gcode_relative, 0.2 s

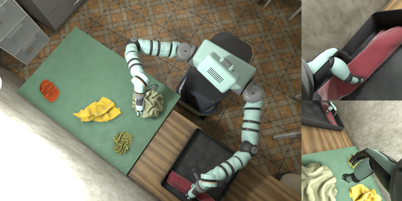R 597 -237 163, 0 0 -100, 91 42 0, 40, tips 13 13 104, 18 66 105, 4 66 105. L 806 242 10, 2 1 -100, -100 0 -2, 41, tips 13 -4 104, 18 -56 106, 4 -58 106. Base. Camera 748 -56 1245, -20 -15 -97, -57 82 -1

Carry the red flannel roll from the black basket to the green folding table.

T1 G91 G1 X0.0 Y0.0 Z0.0 A0.0 B0.0 C0.0 S40.4
T2 G91 G1 X-0.2 Y-0.1 Z4.9 A0.0 B0.0 C0.0 S25.5
